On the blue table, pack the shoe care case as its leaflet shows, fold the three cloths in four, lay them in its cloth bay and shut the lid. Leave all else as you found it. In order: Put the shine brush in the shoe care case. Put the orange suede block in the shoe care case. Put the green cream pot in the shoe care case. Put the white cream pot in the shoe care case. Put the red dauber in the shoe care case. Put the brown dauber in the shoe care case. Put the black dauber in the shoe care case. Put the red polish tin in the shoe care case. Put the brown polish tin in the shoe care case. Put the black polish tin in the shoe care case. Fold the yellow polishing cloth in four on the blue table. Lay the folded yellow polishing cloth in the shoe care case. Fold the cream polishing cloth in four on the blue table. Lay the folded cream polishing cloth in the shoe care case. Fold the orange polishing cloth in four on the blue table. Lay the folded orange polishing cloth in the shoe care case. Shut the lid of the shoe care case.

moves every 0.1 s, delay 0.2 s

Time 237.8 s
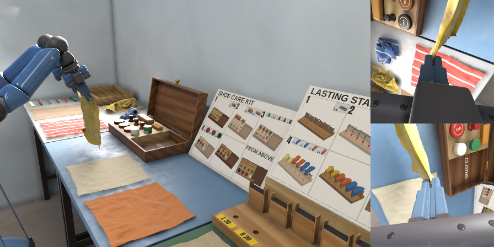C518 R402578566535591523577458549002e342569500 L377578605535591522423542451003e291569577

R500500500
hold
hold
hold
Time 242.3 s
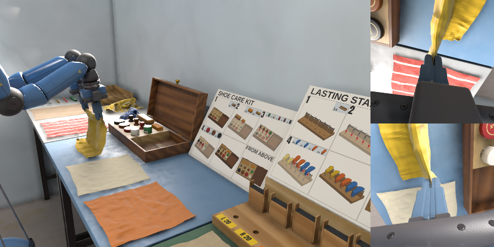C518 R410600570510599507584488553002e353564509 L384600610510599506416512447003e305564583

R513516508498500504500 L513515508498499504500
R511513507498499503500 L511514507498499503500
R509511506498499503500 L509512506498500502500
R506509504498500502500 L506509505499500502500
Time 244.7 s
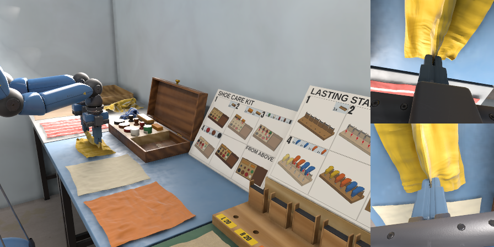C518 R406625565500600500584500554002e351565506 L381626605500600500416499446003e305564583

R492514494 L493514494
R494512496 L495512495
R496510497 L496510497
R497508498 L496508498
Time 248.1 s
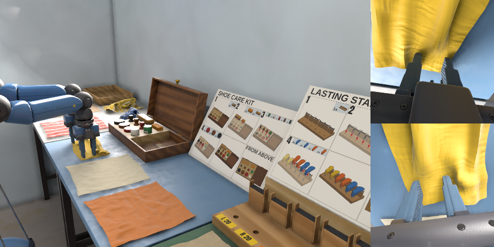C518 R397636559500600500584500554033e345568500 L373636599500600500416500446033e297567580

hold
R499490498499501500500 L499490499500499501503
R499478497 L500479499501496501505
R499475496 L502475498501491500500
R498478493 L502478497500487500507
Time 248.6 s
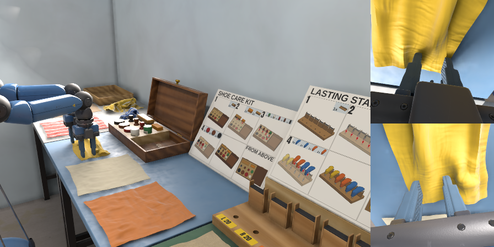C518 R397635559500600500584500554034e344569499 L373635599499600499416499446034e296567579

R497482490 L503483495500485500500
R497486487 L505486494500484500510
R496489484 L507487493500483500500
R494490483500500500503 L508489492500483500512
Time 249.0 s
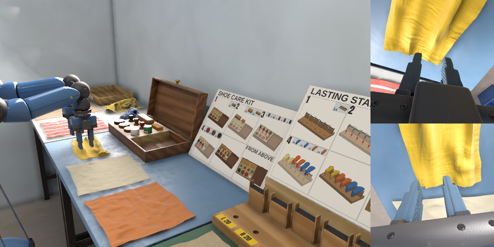C518 R396625556500600500584500554034e342569497 L374625598500600500427500431034e297567579

R493491482 L508491492500483500500
R493492481 L507492492500483500503
R493494482 L507494492500483500500
R493495483 L507495492499484500500
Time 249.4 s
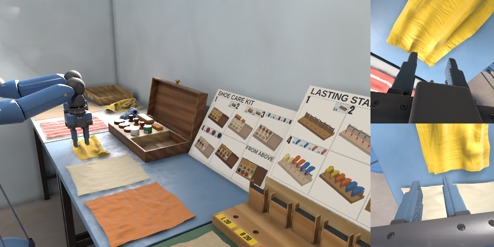C518 R394620549500600500584500554034e338571492 L377620595500600500447500415046e299566579

R494496486 L507496492499484500500
R494497487 L506496492500483500505
R494497488 L506496493500483500500
R494497488 L506497493500484500500
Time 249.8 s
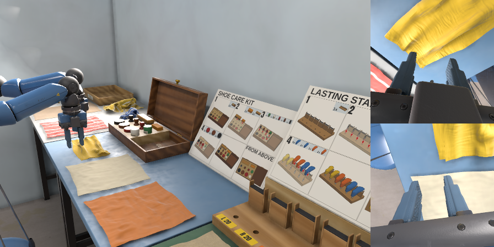C518 R391618541500600500584500554037e334571487 L380618591500600500471499404049e302565578

R494497489 L506497493500484500500
R494497489 L506497493500483500504
R494497489 L506497493500483500500
R493498489 L506498493500483500503
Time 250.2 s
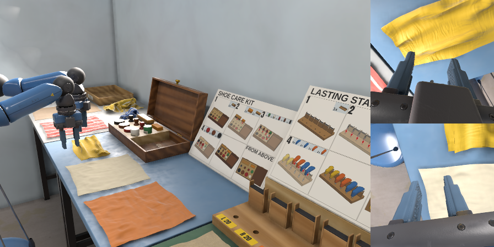C518 R388617536500600500584500554037e330571483 L383617588500600500496500400054e304565577

R493498490 L506498493500483500500
R493499490 L506498493500484500500
R494498491 L506498493500484500500
R494499492 L505499494500484500503
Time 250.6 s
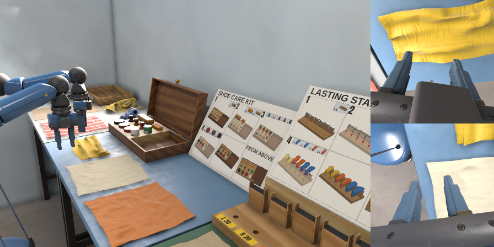C518 R385616531500600500584500554037e326571480 L386616585500600500522500403061e307564576

R494499493 L505499494500486500500
R495499494 L504499495500489499500
R496500495 L503499496500491499500
R497500497 L502500497500493500500
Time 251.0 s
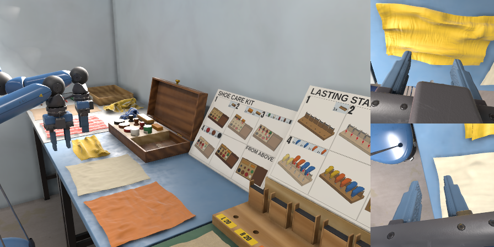C518 R383615528500600500584500554037e323571477 L388615582499600500545500410064e309563576

L502500498500496500500
hold
hold
hold
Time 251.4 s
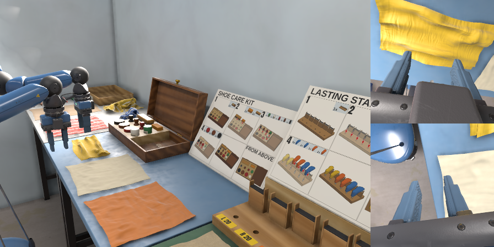C518 R381615526500600500584500554037e321571476 L389615581500600500554500416064e310562575

L500509501
L502520501
L503527501
L503529501
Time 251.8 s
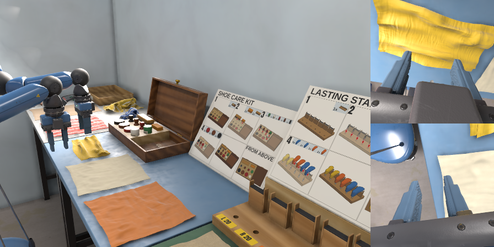C518 R381615526500600500584500554037e321571476 L390618581500600500554500416064e310562575

L502527500
L502523500
L502519500
L502516501
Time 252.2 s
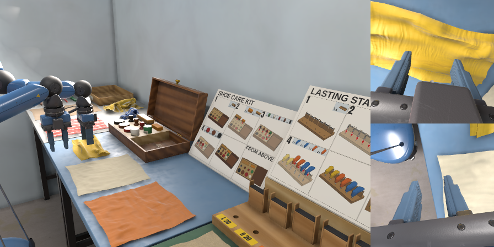C518 R381615526500600500584500554037e321571476 L391630581500600500554500416064e312561575

L501509500
L500502500
hold
hold
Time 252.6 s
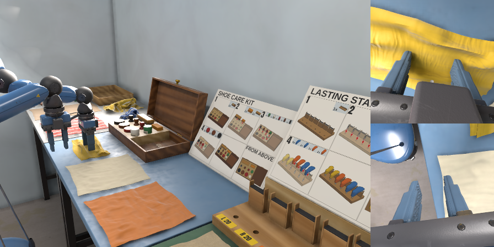C518 R381615526500600500584500554037e321571476 L392636581500600500554500416064e314560576

L500501500
L500504500
L500505500
L499506500
R500500500 L499505500
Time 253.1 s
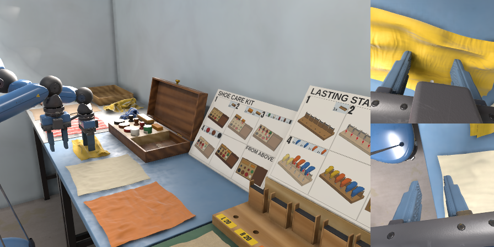C518 R381615526500600500584500554037e321571476 L392636581500600500554500416064e314560576

hold
L499504500
hold
L499504500499500500497
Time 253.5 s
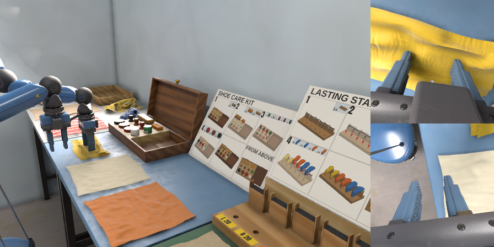C518 R381615526500600500584500554037e321571476 L392636581500600500554500416064e314560576

hold
hold
hold
L499504500500500500496
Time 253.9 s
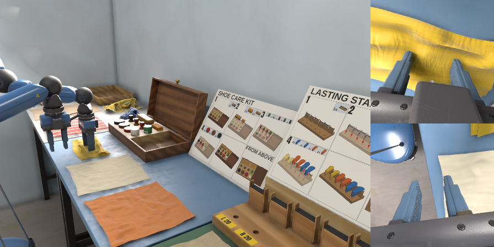C518 R381615526500600500584500554037e321571476 L392636581500600500554500416062e314560576

hold
L499503499
hold
L499504500499500501495
hold
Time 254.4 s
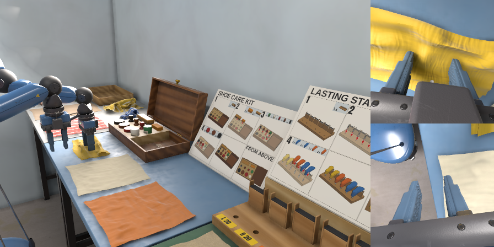C518 R381615526500600500584500554037e321571476 L392636581500600500554500416058e314560576

L499504500500500500500
hold
L499504500500500500497
L499505500499500500497
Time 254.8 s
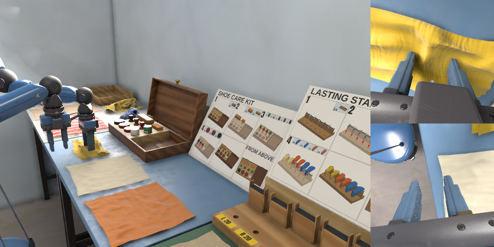C518 R381615526500600500584500554037e321571476 L392636581500600500554500416053e314560576

L499504500499500500497
hold
L499504499500500501497
hold
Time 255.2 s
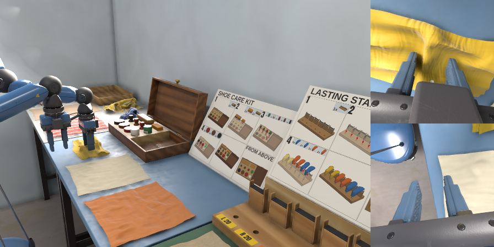C518 R381615526500600500584500554037e321571476 L392636581501600500554499416048e314560576

hold
L498505500
L498505500500500500497
hold
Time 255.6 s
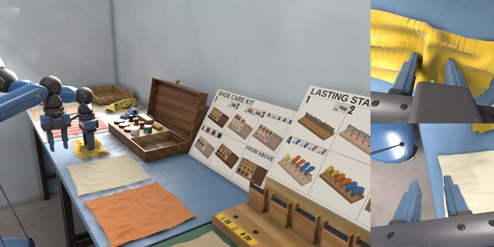C518 R381615526500600500584500554037e321571476 L392636581500600500554500416045e314560576

L498504500
hold
L498504500499500500495
L498505499
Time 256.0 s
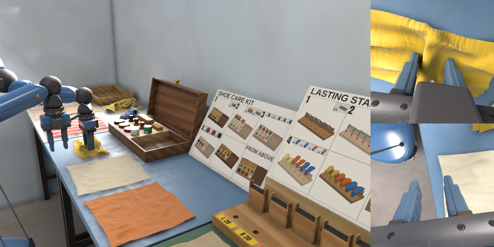C518 R381615526500600500584500554037e321571476 L392636581500600500554500416042e314560576

hold
L498504500500500501500
L498504500500500501496
L498505499
hold
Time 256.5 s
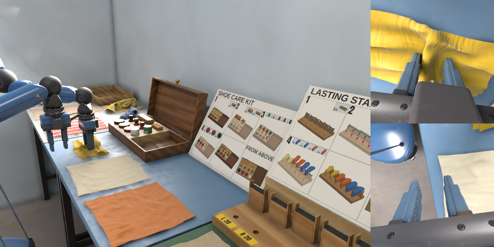C518 R381615526500600500584500554037e321571476 L392636581500600500554500416038e314560576

hold
L498505500499500501496
hold
hold
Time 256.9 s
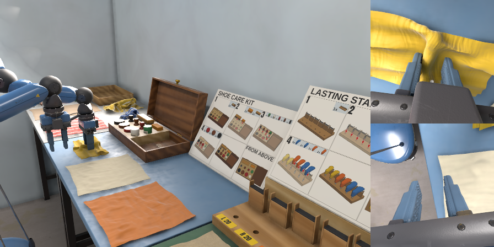C518 R381615526500600500584500554037e321571476 L392636581500600500554500416030e314560576

L498504500500500500500
L498504500500500500495
hold
L499505499
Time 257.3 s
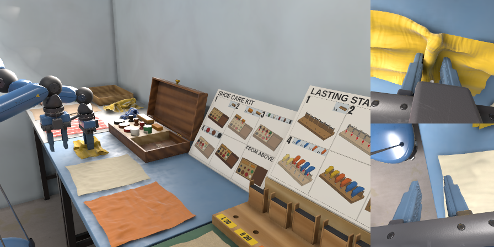C518 R381615526500600500584500554037e321571476 L392636581500600500554500416026e314560576

hold
L498504500500500500496
hold
hold
L498505500
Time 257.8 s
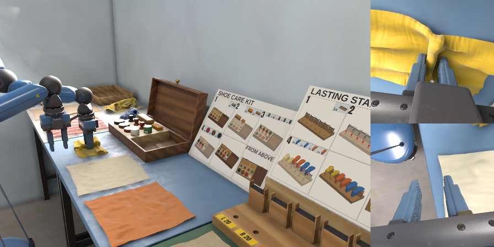C518 R381615526500600500584500554037e321571476 L392636581501600500554500416022e314560576

L498505500499500501495
hold
L499504499
hold
L498504500500500500495
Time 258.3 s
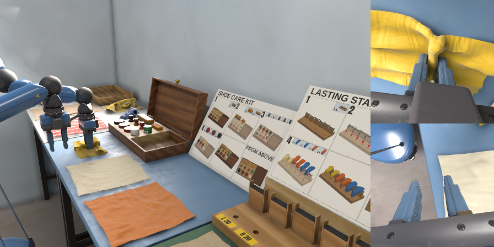C518 R381615526500600500584500554037e321571476 L392636581500600499554499416018e314560576

hold
hold
hold
L499504499500500501493
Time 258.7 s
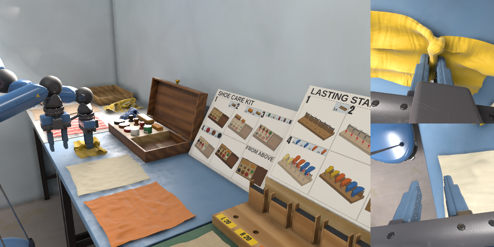C518 R381615526500600500584500554037e321571476 L392636581501600500554499416014e314560576

hold
hold
L498504500
hold
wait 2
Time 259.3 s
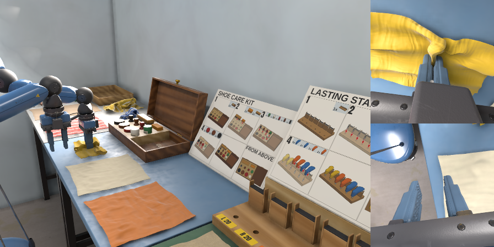C518 R381615526500600500584500554037e321571476 L392636581500600500554500416006e314560576

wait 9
L498503500
hold
hold
L498504499
hold
hold
hold
hold
hold
L498503500
hold
hold
L499504499
hold
hold
L498503500
